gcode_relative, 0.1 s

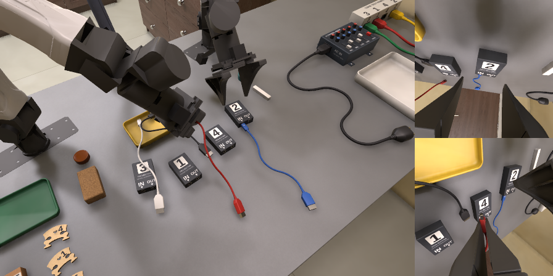R 321 -5 81, 37 52 -77, -4 84 55, 7. L 319 130 58, 65 -18 -74, 26 97 -1, 63. Camera 617 -242 535, -43 40 -81, 69 73 0

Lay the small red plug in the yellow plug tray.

T1 G91 G1 X-23.2 Y3.2 Z1.0 A-2.2 B-2.3 C1.1 S0.0
T2 G91 G1 X-0.3 Y1.0 Z-0.1
